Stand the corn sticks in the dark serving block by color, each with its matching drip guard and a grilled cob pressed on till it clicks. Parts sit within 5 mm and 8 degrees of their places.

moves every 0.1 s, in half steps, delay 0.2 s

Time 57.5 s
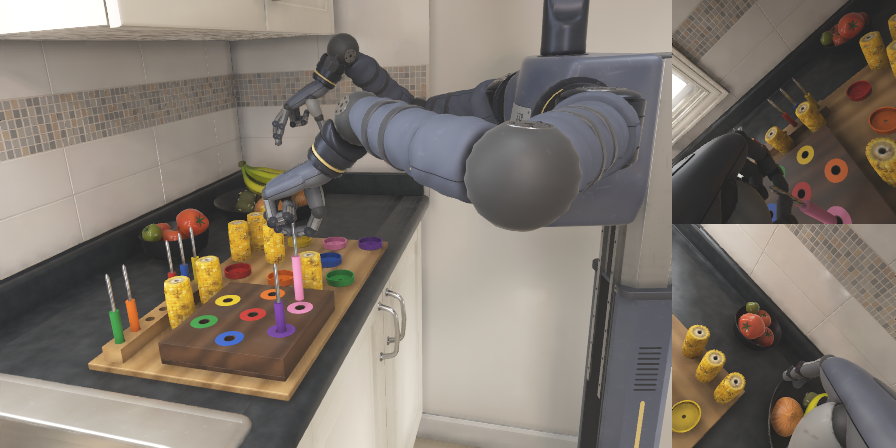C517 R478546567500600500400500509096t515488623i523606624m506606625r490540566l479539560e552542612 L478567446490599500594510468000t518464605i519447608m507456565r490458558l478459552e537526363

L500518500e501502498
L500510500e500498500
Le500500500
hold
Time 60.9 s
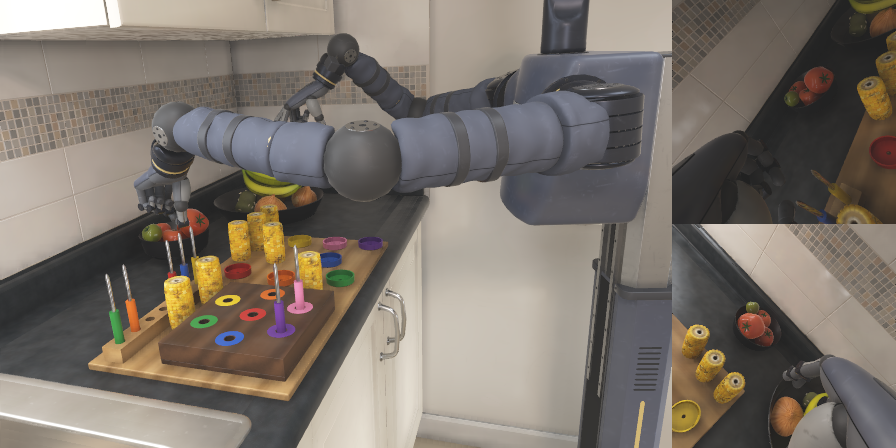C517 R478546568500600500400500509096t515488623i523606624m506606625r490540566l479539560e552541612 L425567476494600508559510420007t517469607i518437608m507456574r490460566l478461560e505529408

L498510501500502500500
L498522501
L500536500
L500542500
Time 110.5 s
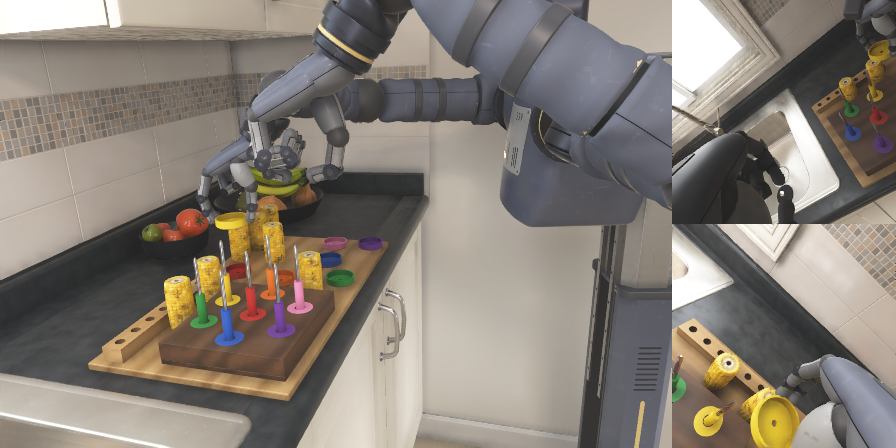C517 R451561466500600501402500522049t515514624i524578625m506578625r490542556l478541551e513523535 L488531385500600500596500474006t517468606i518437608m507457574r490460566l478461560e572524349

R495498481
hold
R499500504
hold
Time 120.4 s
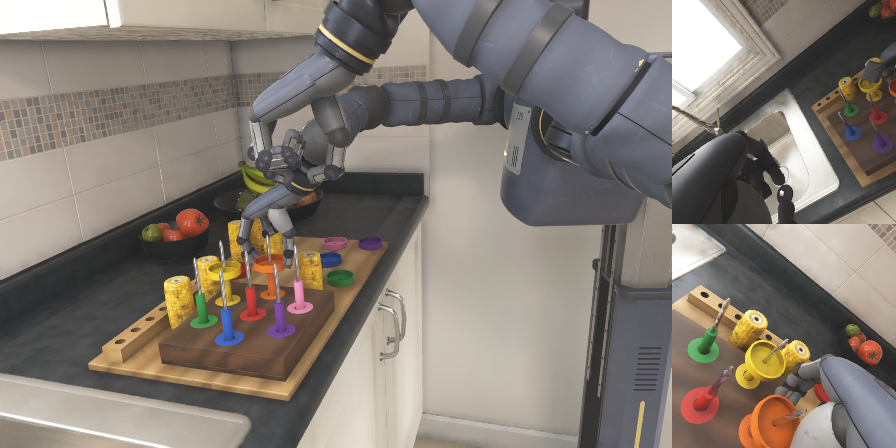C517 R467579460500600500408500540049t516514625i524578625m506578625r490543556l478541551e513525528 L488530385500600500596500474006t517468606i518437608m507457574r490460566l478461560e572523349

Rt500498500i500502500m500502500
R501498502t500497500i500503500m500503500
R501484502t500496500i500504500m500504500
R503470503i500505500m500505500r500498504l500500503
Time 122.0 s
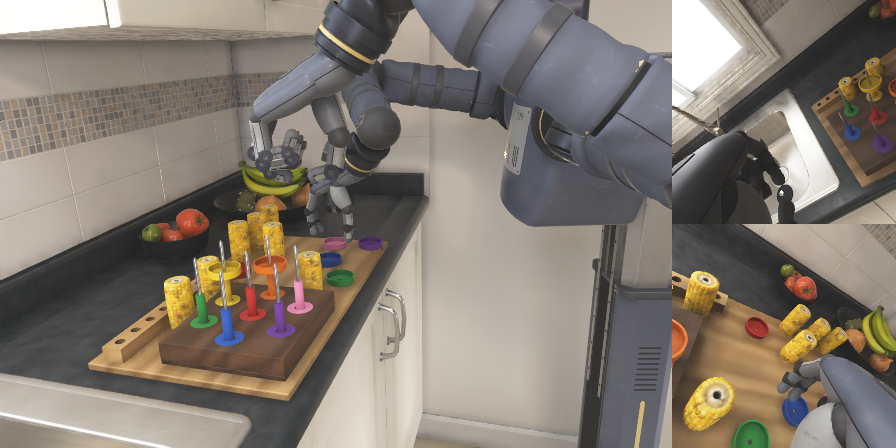C517 R495578489500600500427500568062t515508625i524585626m506585626r490541566l479540559e514509550 L488530385500600500596500474006t517468606i518437608m507457574r490460566l478461560e572523349

R500500500
hold
R500502500
R499514498
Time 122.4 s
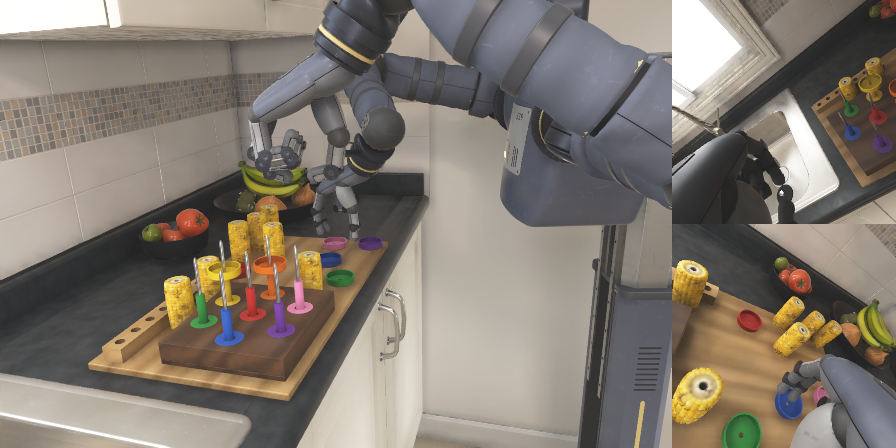C517 R496578491500600500427500569062t515508625i524585626m506585626r490540566l479540559e515508550 L488530385500600500596500474006t517468606i518437608m507457574r490460566l478461560e572524349

R499532496
R499554496
R499568498
R499566502
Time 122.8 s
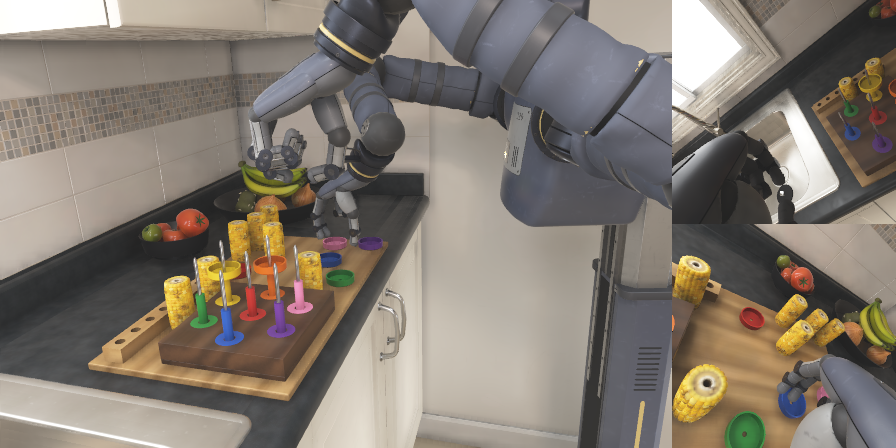C517 R496583490500600500427500569062t515508625i524585626m506585626r490540566l479540559e514512548 L488530385500600500596500474006t517468606i518437608m507457574r490460566l478461560e572524349

R501558502
R500544500
R500532500
R500516500
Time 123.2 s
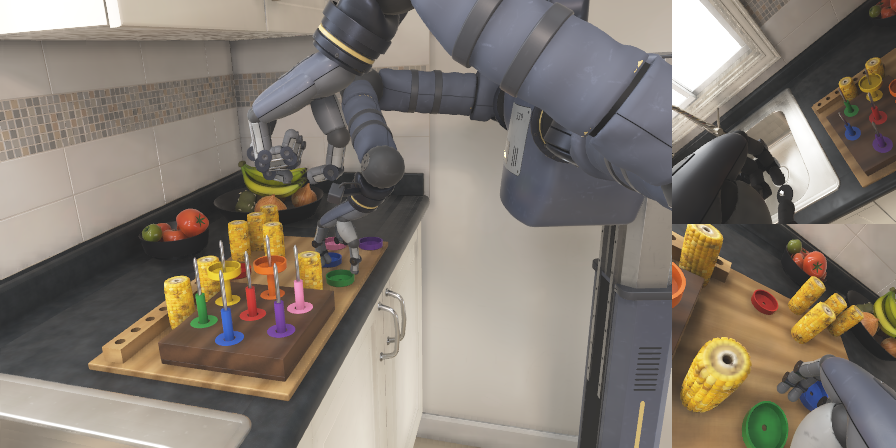C517 R496597490501600500427500569062t515508625i524585626m506585626r490540566l479540559e513519546 L488530385500600500596500474006t517468606i518437608m507457574r490460566l478461560e572524349

hold
hold
Rt500503500i499495500m500495500
hold
Rt500503500i500495500m500495500
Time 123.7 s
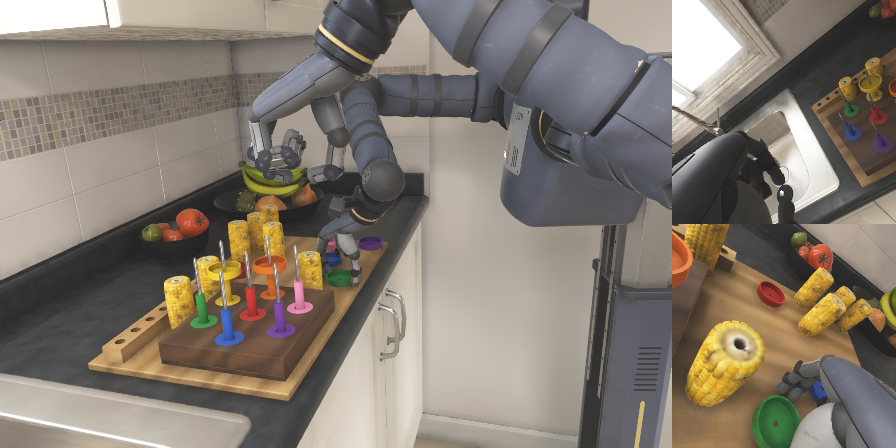C517 R496600490500600500427500569062t515508625i524585626m506585626r490540566l479540559e513521546 L488530385500600500596500474006t517468606i518437608m507457574r490460566l478461560e572524349

Rt500503500i500495500m500495500
Rt500503500i500495500m500495500
Rt500504500i500495500m500495500
Rt500501500i500499500m500499500
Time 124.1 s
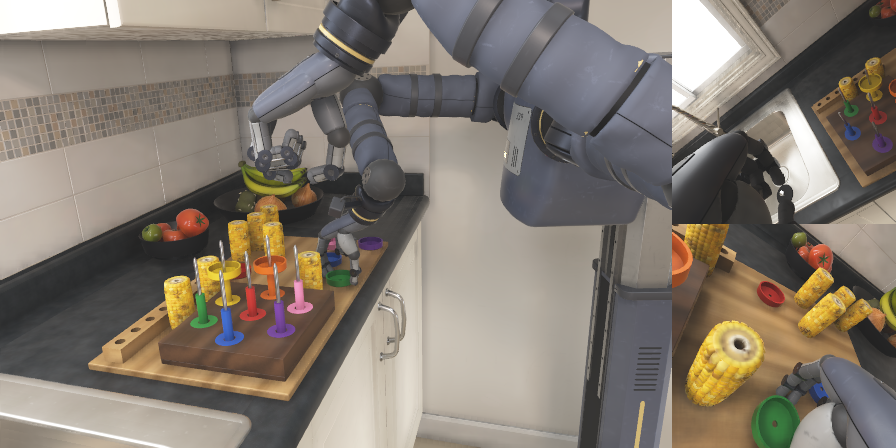C517 R496600490500600500427500569053t515511625i524579626m506579626r490540566l479540559e513521546 L488530385500600500596500474006t517468606i518437608m507457574r490460566l478461560e572524349

Rt500506499i500498499m500498499r500500499l500500499
Rt500511498i500496499m500496498r500500497l500500497
Rt500512498i499495499m500495498l501500497
R501492502t500513499i499493500m500493499r500500497
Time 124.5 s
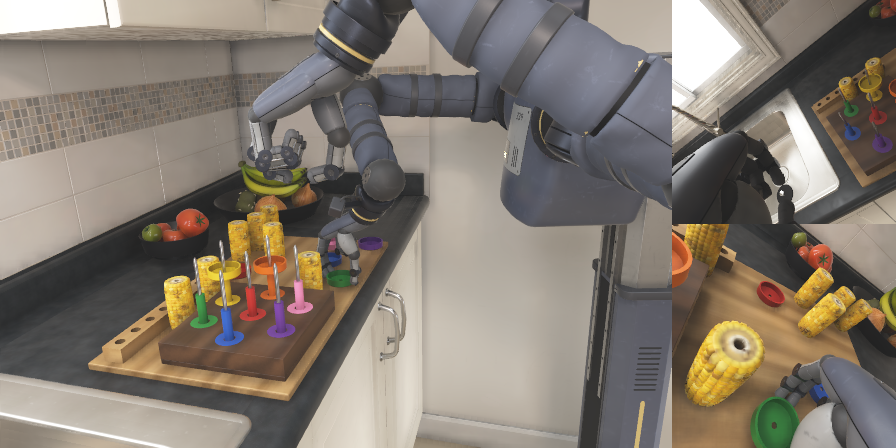C517 R496600490500600500427500569051t515511625i524577625m506577626r490540566l478540559e513521546 L488530385500600500596500474006t517468606i518437608m507457574r490460566l478461560e572524349

R501478502r500500497l501501498
R486464502t501512499r500500497l500500498
R462452505r500500497l500500498
R440448509500498500500r500500497l500500498
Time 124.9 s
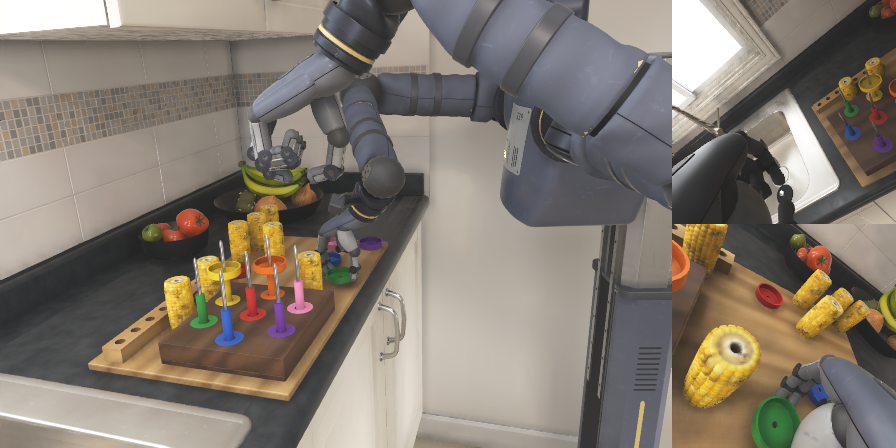C517 R495597490501600500427500569049t515512624i524577626m506577626r490540562l479540556e513518547 L488530385500600500596500474006t517468606i518437608m507457574r490460566l478461560e572524349

R425450513
R416452513500498500500r500501498l500501498
R414452512499496502500
R414452512499496502500
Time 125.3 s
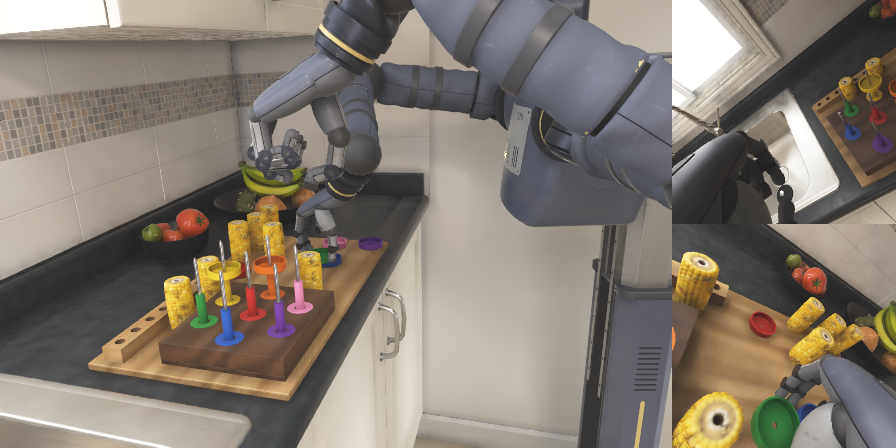C517 R481586492501600500427500568049t515512624i524577626m506577626r490540559l479540553e514512550 L488530385500600500596500474006t517468606i518437608m507457574r490460566l478461560e572524349

R415450514500496500500r499501498l500501499
R415452514500496500500
R414452512
R414452512501498502500r500502499
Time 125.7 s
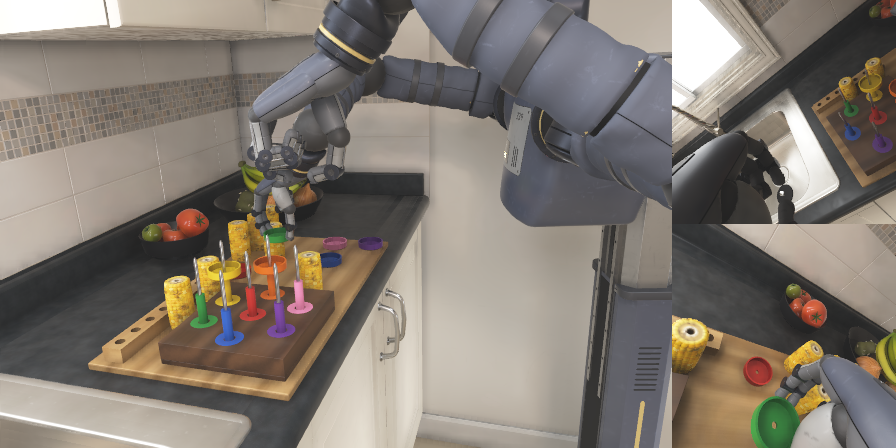C517 R464576495501600500425501566049t515512624i524577626m506577626r490541557l478541552e514509550 L488530385500600500596500474006t517468606i518437608m507457574r490460566l478461560e572524349

R415452514501496502500
R418454511
R422456510499498502500e496520455
R436466508e494532456
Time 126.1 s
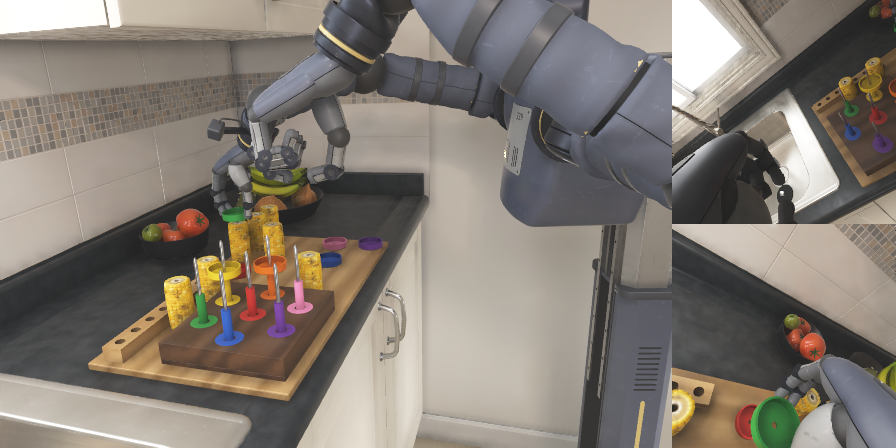C517 R445566498501600500423501564049t515512624i524577626m506577626r490543556l478542551e514508545 L488530385500600500596500474006t517468606i518437608m507457574r490460566l478461560e572524349

R457480508e498524465
R476488505
hold
R500498500
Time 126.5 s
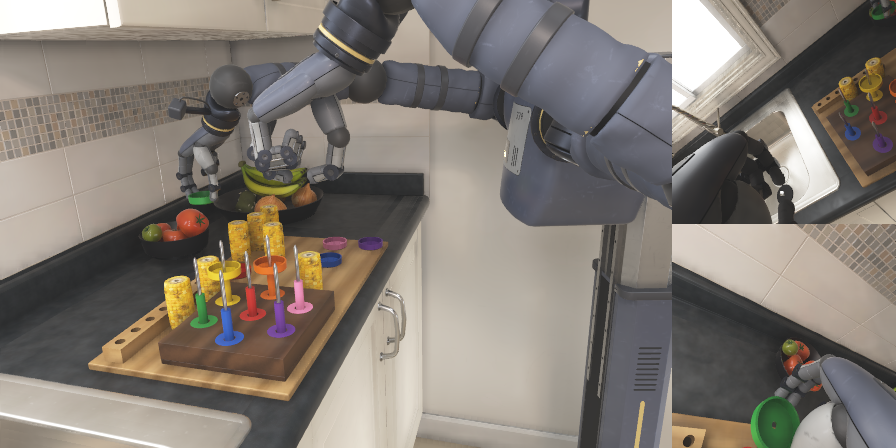C517 R431558500501600499423501563049t515512624i524577626m506577626r490543556l478542551e514513534 L488531385500600500596500474006t517468606i518437608m507457574r490460566l478461560e572524349

hold
hold
B500500504
R500500500 B498500517
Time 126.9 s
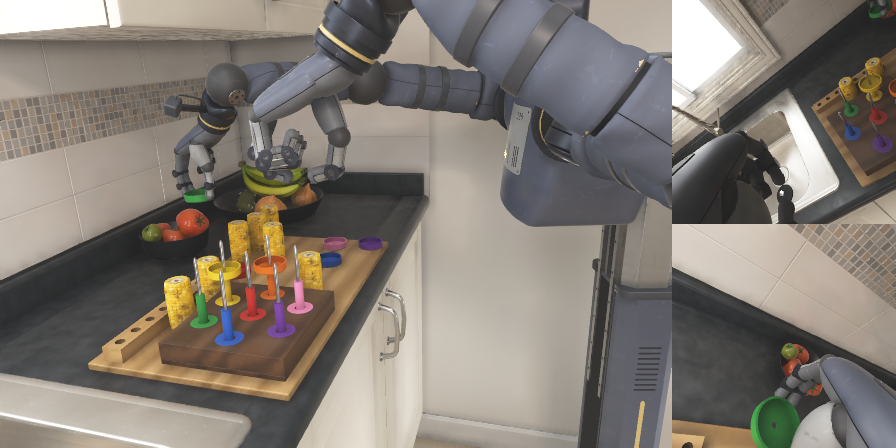C517 R430557500500600500423500563049t515512624i524577626m506577626r490543556l478542551e514513534 L488530385500600500596500474006t517468606i518437608m507457574r490460566l478461560e572524349

B496500534
R505498495502498499500 L507500494 B494500550
R506496490 L508500492500498502500 B492500561
B491500566
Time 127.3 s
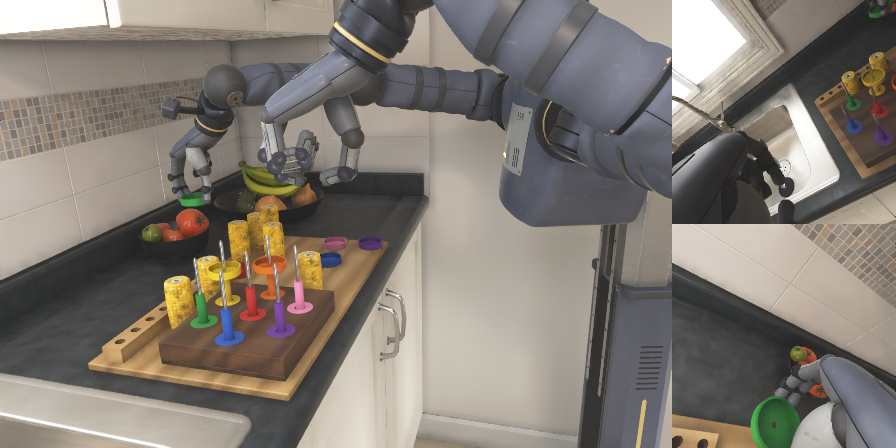C517 R430558492500600499420501560049t515512624i524577626m506577626r490543556l478542551e512513530 L493530380501600500598499478006t517468606i518437608m507457574r490460566l478461560e580523347

B492500565
R498500504 B493500558
B494500547
B495500532
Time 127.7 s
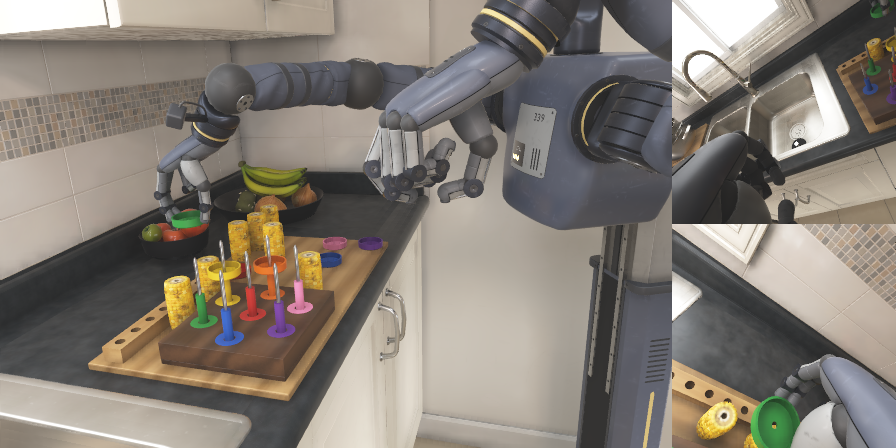C517 R436557456500600501409500542049t515512624i524577626m506577626r490543556l478542551e509513510 L520531359500600500600500498006t517468606i518437608m507457574r490460566l478461560e611524344

R498500504 B498500515
R498500508 L496498504
hold
R496502504 L494500504
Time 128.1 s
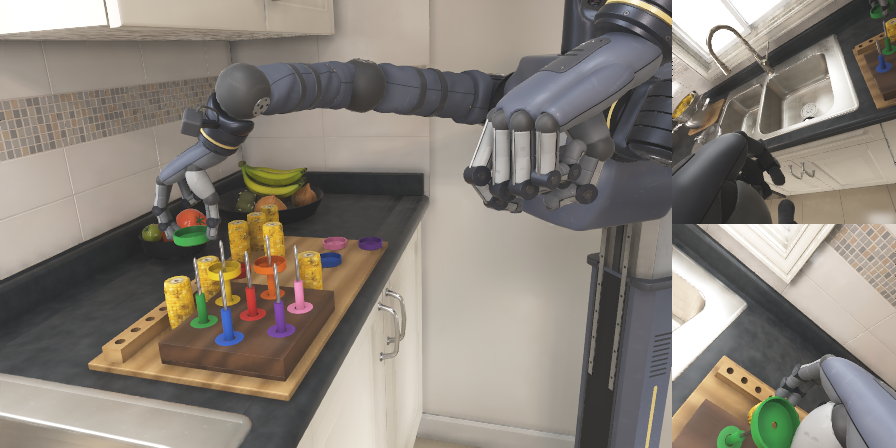C517 R442557438500600501405500532049t515512624i524577626m506577626r490543556l478542551e509513499 L536530350500600500600500509006t517468606i518437608m507457574r490460566l478461560e627524346

hold
hold
hold
hold
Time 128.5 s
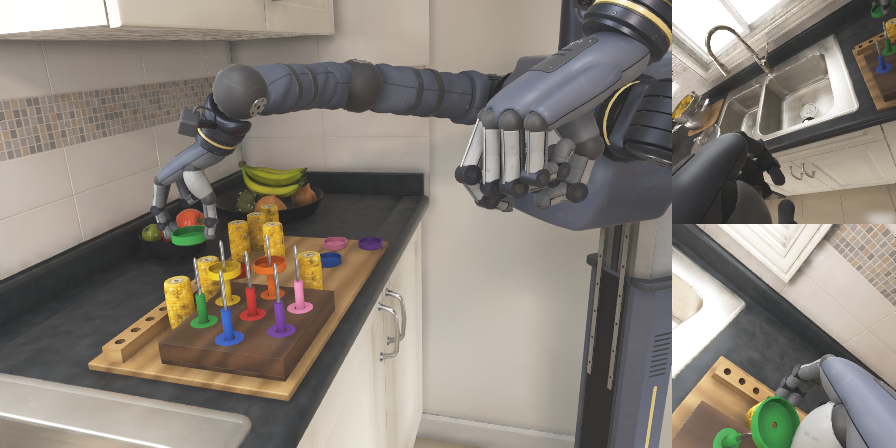C517 R441557440500600500406500533049t515512624i524577626m506577626r490543556l478542551e509513500 L534530351500600500600500508006t517468606i518437608m507457574r490460566l478461560e626524345

hold
R500512498
R502522494
R502528494
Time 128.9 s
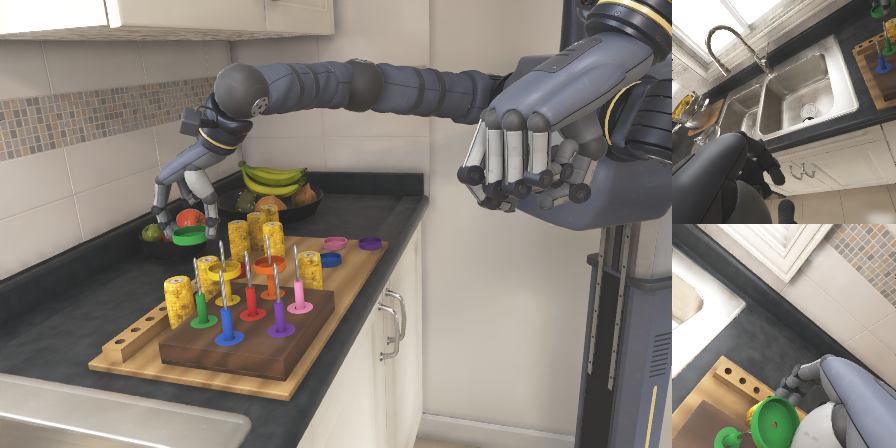C517 R441557440500600500406500533049t515512624i524577626m506577626r490543556l478542551e509513500 L534530351500600500600500508006t517468606i518437608m507457574r490460566l478461560e626524345

R500528498e496524502
R500532500e494530502
R498536502
R500548500
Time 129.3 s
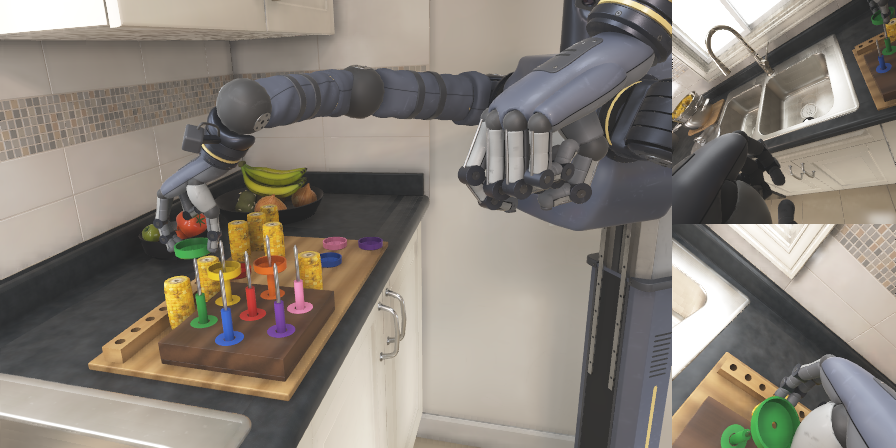C517 R442563439500600500406500533049t515512624i524577626m506577626r490543556l478542551e509517499 L535530351500600500600500508006t517468606i518437608m507457574r490460566l478461560e626524345

R502556500
R502552500
R500538500
R500518500
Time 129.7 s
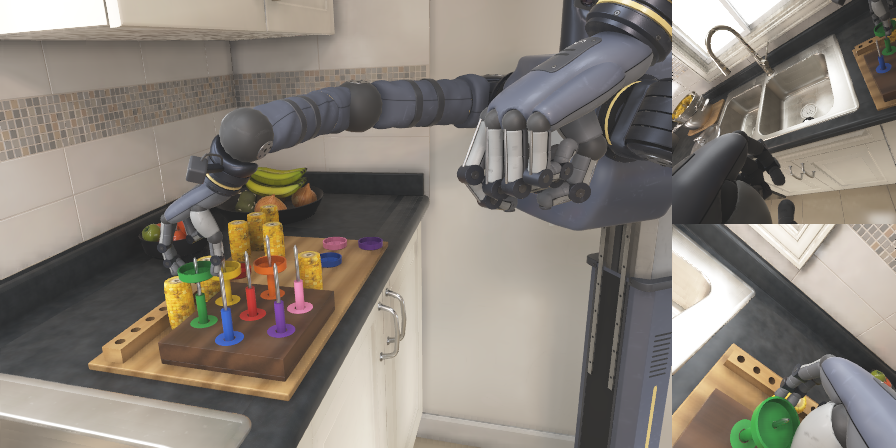C517 R442575439500600500406500533049t515512624i524577626m506577626r490543556l478542551e508524500 L535530351500600500600500508006t517468606i518437608m507457574r490460566l478461560e626524345

hold
R500500500
hold
hold
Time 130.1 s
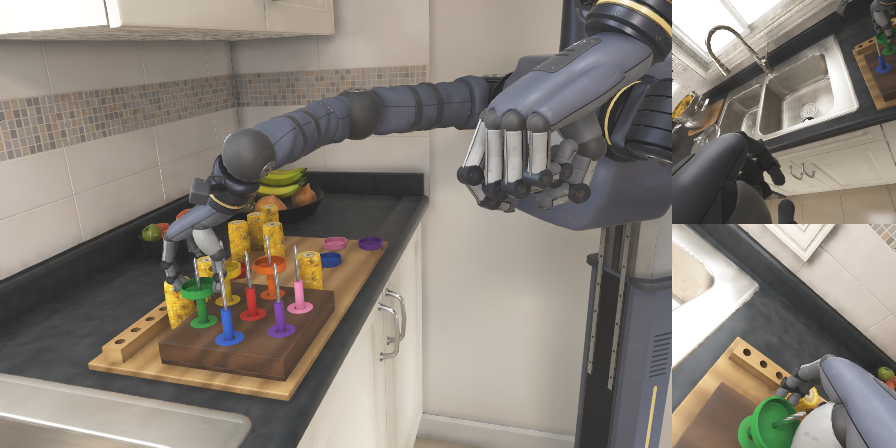C517 R442578439500600500406500533049t515512624i524577626m506577626r490543556l478542551e508525500 L535530351500600500600500508006t517468606i518437608m507457574r490460566l478461560e626524345

R500502502t501509500i500495499m500495499
R500504502t500503500i500498500m500498500
Rt500499500i500501500m500501500
R500498500t500498500i500503500m500503500
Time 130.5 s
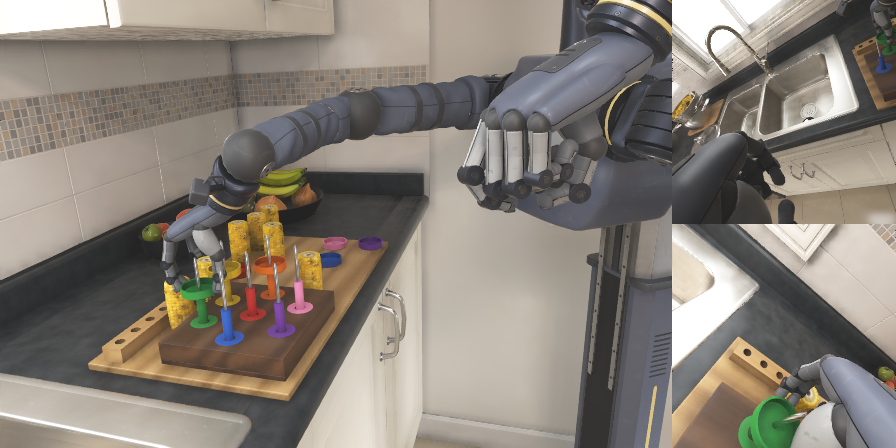C517 R442579439500600500406500533050t516511624i524576626m506576626r490543556l478542551e508526500 L535530351500600500600500508006t517468606i518437608m507457574r490460566l478461560e626524345

R500484500t500497500i500504500m500504500
R500468500t500496500i500504500m500504500
R502444500t500497500i500507500m500506500r500498504l501498502
R502424504t500499500i500505500r500499504l500499503
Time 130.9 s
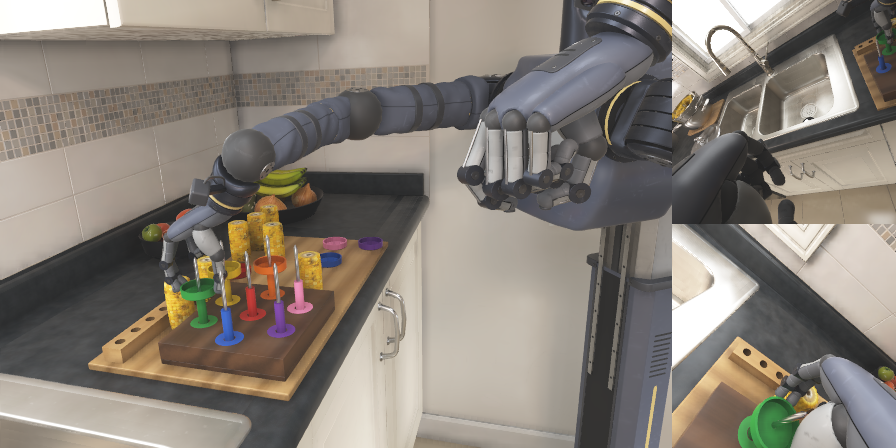C517 R441577439500600500406500533056t515509624i524580626m506580626r490543556l478542551e508524500 L535530351500600500600500508006t517468606i518437608m507457574r490460566l478461560e626524345

R501416518t500501500r500498507l501498506
R501424538
R501460568r500500504l500500503
R500500590r500500502l500500502
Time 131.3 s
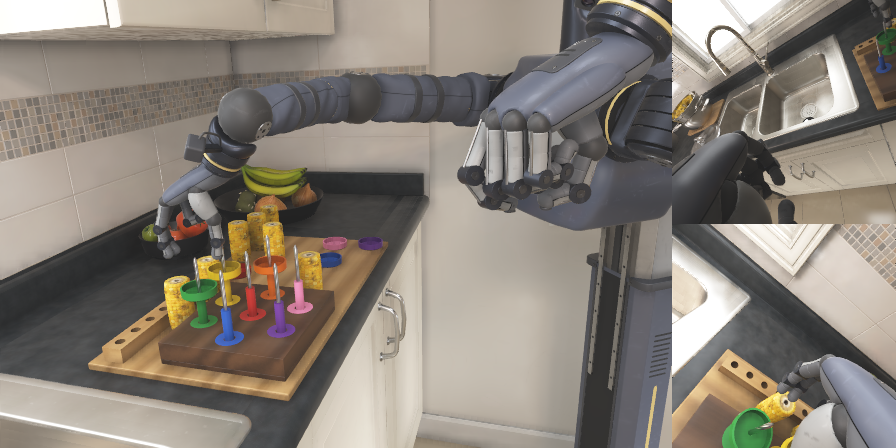C517 R442563440500600500406500533063t515507624i524585626m506585626r490541560l478540555e507517502 L535530351500600500600500508006t517468606i518437608m507457574r490460566l478461560e626524345

R499522600r500500502l500500502
R501528598
R504530594
R504530592500498500500r500500501
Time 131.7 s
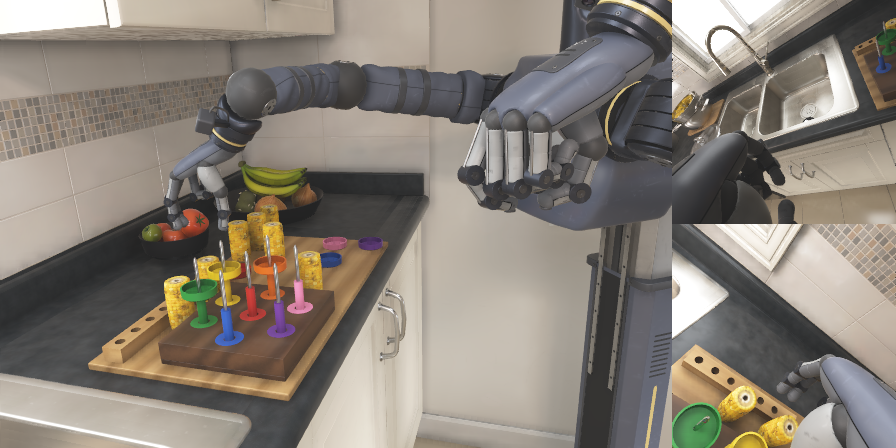C517 R442560458500600500406500533062t515508624i524585626m506585626r490541565l478539559e502513523 L535530351500600500600500508006t517468606i518437608m507457574r490460566l478461560e626524345

R502530594
R501528598
R501528598500500498500
R502528594
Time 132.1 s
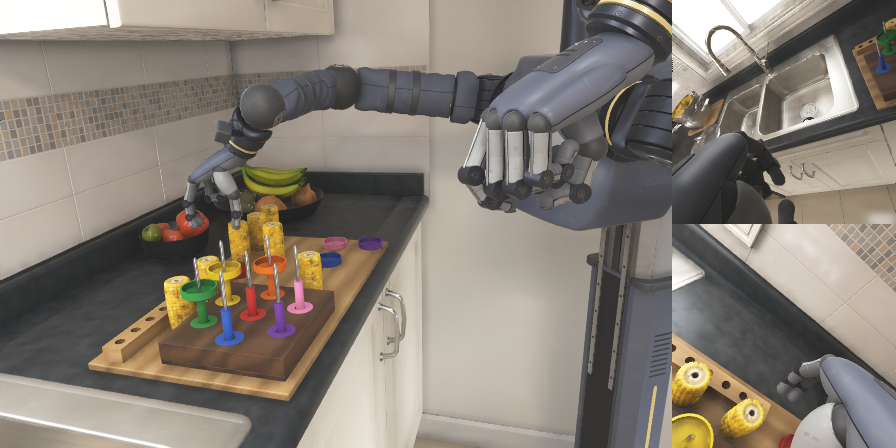C517 R443566479499600500405499532062t515508624i524585626m506585626r490541566l479539559e501516545 L535530351500600500600500508006t517468606i518437608m507457574r490460566l478461560e626524345

R502530586
R503530576
R501530548
R501528522
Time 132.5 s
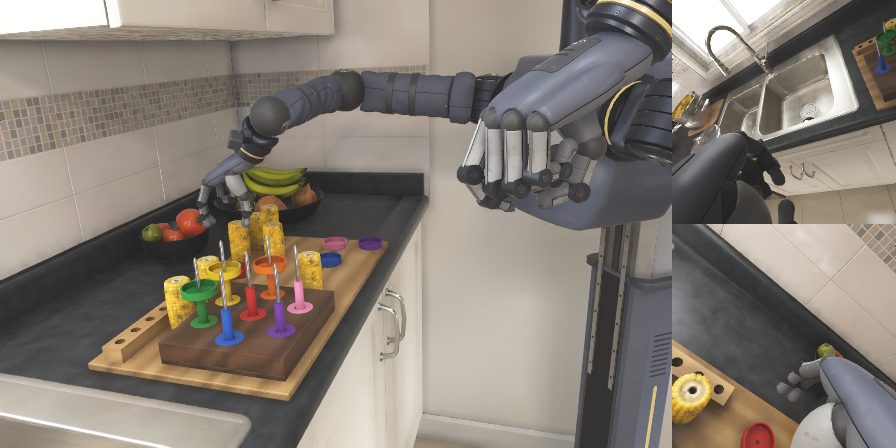C517 R443574502500600500405500532062t515508624i524585626m506585626r490541566l479539559e506520567 L535530351500600500600500508006t517468606i518437608m507457574r490460566l478461560e626524345

R500518506
R500506500
hold
hold
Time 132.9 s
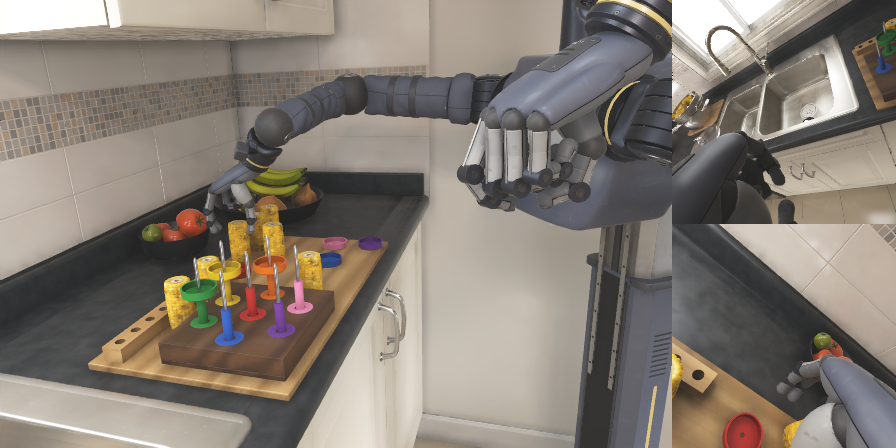C517 R443579507500600500405500532062t515508624i524585626m506585626r490541566l479539559e507522569 L535530351500600500600500508006t517468606i518437608m507457574r490460566l478461560e626524345

R500514500
R500530498
R500552498
R500566498
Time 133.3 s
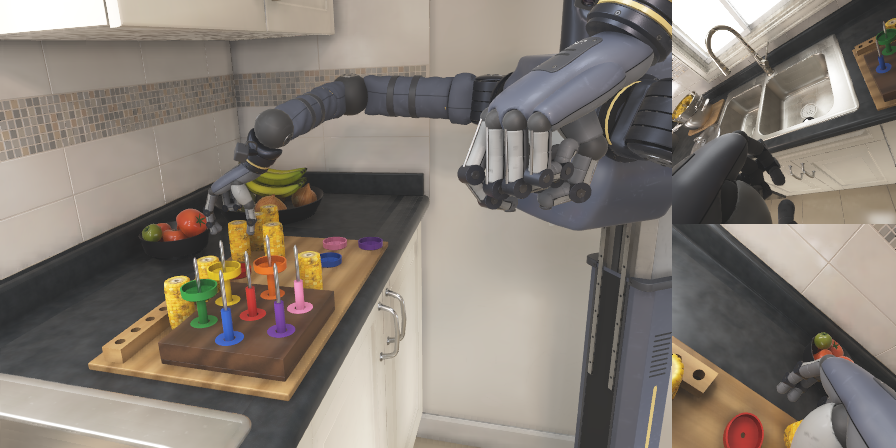C517 R443581506500600500405500532062t515508624i524586626m506585626r490541566l479539559e507523569 L535530351500600500600500508006t517468606i518437608m507457574r490460566l478461560e626524345

R500566500
R500556500
R502544500
R502530500
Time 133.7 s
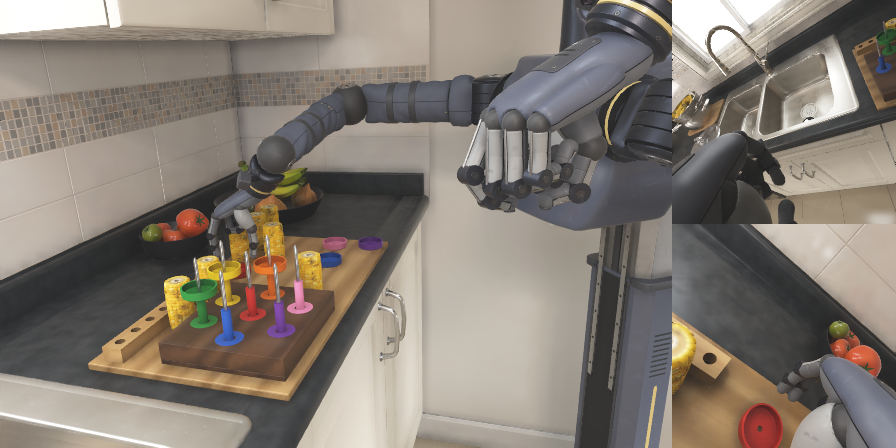C517 R443593506500600500405500532062t515508624i524586626m506585626r490541566l479539559e506528568 L535530351500600500600500508006t517468606i518437608m507457574r490460566l478461560e626524345

R500516502
hold
R500500500
Rt500504500i500497500m500496500
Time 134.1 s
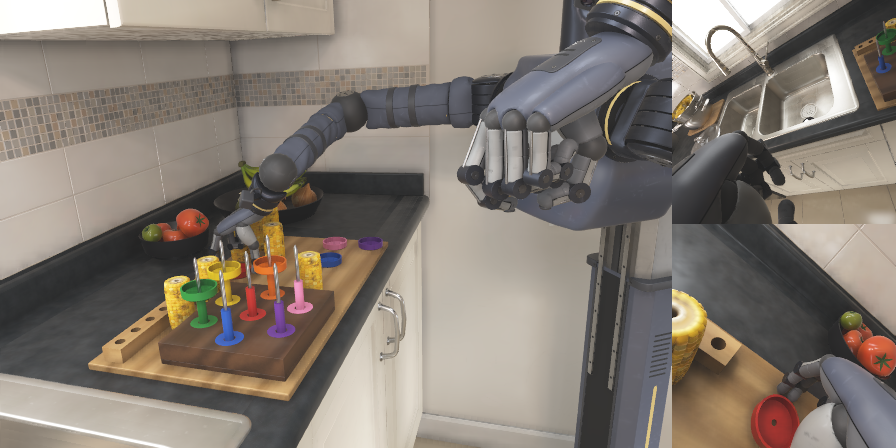C517 R443600506500600500405500532062t515508624i524586626m506585626r490541566l479539559e506531567 L535530351500600500600500508006t517468606i518437608m507457574r490460566l478461560e626524345

Rt500505500m500495500
Rt500505500i500497500m500495500
Rt500504500i500496500m500494500
Rt500504500i500496500m500494500
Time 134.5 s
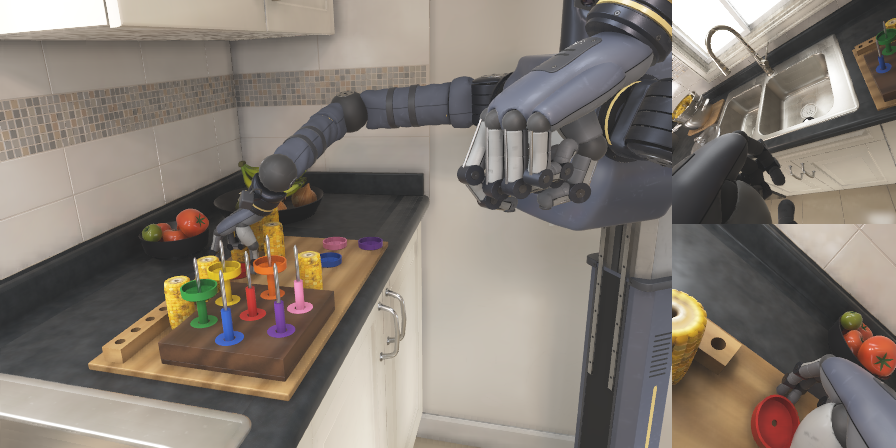C517 R443600506500600500405500532055t515511624i524583626m506581626r490541566l479539559e506531567 L535530351500600500600500508006t517468606i518437608m507457574r490460566l478461560e626524345

Rt500499500i500495500m500499500
Ri500494500
Ri500499500m500498499
Rt500507500i500499500m500496499r500500499
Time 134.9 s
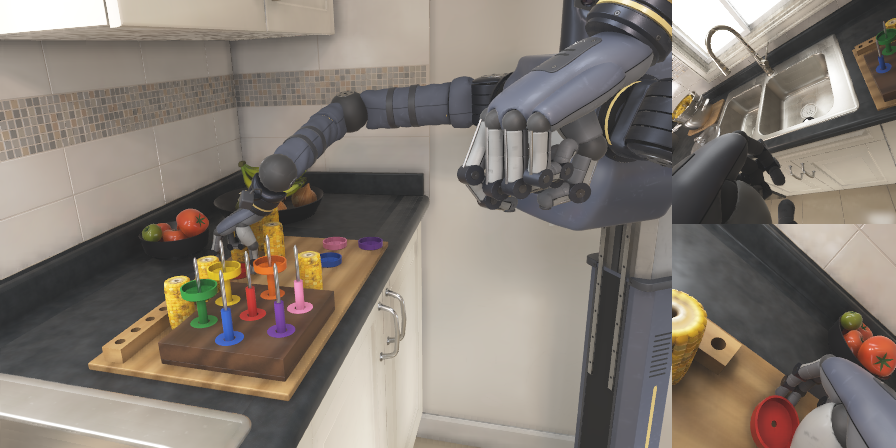C517 R443600506500600500405500532052t515511624i524578626m506579626r490541566l479539559e506531567 L535530351500600500600500508006t517468606i518437608m507457574r490460566l478461560e626524345

Rt500512499i499498499m500494499r500500497l500500498
R500498500t501514499i499495499m500494499l501500497
R500484500r500500497
R500468500i500494499m500492498r500500497l501501498
R500444500r500500497l501500498
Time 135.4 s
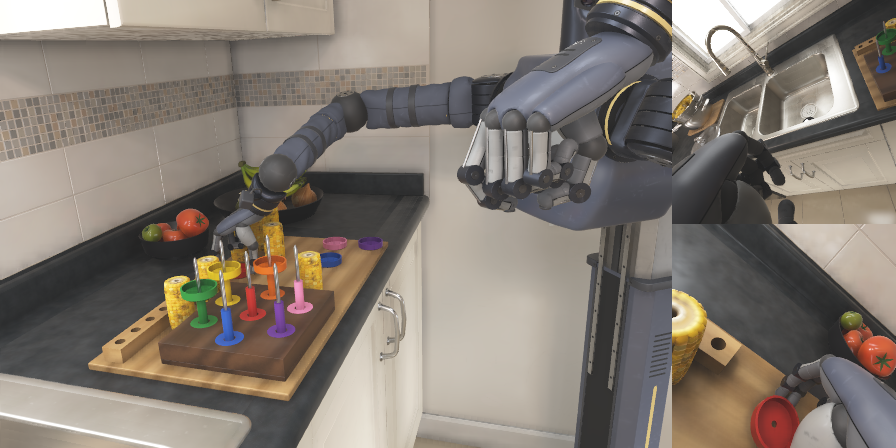C517 R443599506500600500405500532049t515513625i524578625m506577626r490541563l479539557e506531567 L535530351500600500600500508006t517468606i518437608m507457574r490460566l478461560e626524345

R502424498r500500497l500500498
R505410488
R508412474r500501497l500500498
R513426449500498500500
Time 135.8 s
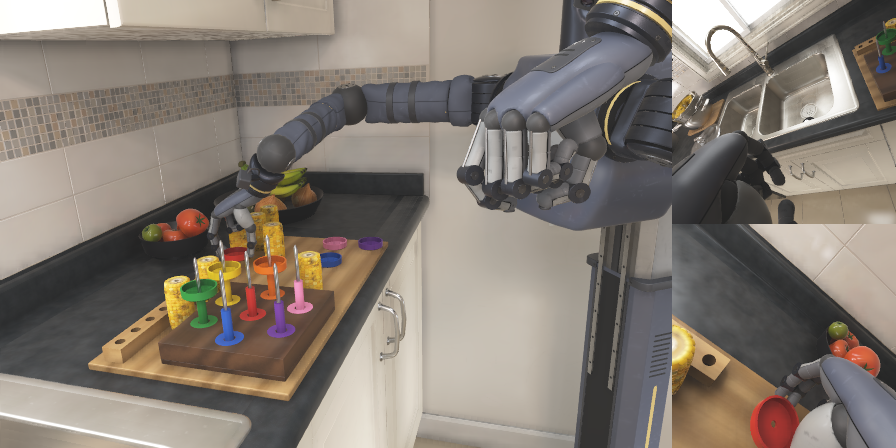C517 R443586506500600500405500532049t516513625i524577625m506577625r490540560l479540555e506524568 L535530351500600500600500508006t517468606i518437608m507457574r490460566l478461560e626524345

R519446427r500501498l500501498
R524460413
R524468407r499501498l500501499
R526472408
